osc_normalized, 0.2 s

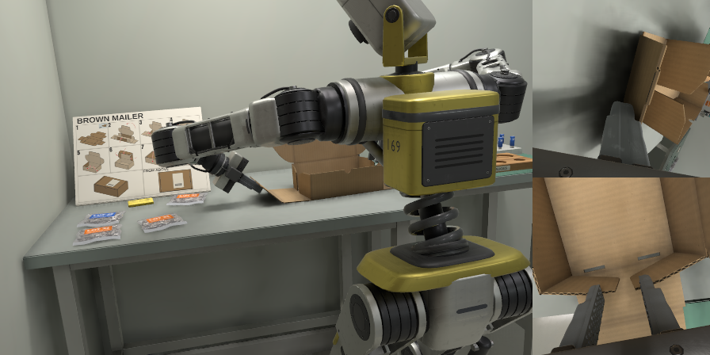R 516 -176 85, 0 21 -98, 100 1 0, 38. L 510 208 39, 1 -79 -61, 1 -61 79, 0. Base. Camera -792 494 386, 95 -23 -23, -25 -97 -7

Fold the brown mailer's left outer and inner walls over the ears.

[0.000, 0.000, 0.000, 0.000, 0.000, 0.000, 0.30, 0.004, -0.127, -0.049, 0.033, 0.000, 0.000, 1.00, 0.000, 0.000, 0.000]
